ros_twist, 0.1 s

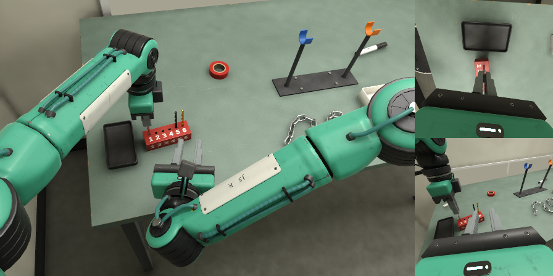R 636 63 160, 92 -32 -24, -30 -95 10, 26. L 768 138 98, -1 -2 -100, 99 -13 0, 5. Camera 303 147 715, 52 -19 -83, -25 -97 6

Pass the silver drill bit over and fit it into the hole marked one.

right_twist: {linear: {x: 0.000, y: 0.000, z: 0.000}, angular: {x: 0.00, y: 0.00, z: 0.00}}
right_gripper: {position: 0.026}
left_twist: {linear: {x: -0.003, y: -0.004, z: -0.021}, angular: {x: 0.00, y: 0.00, z: 0.00}}
left_gripper: {position: 0.000}
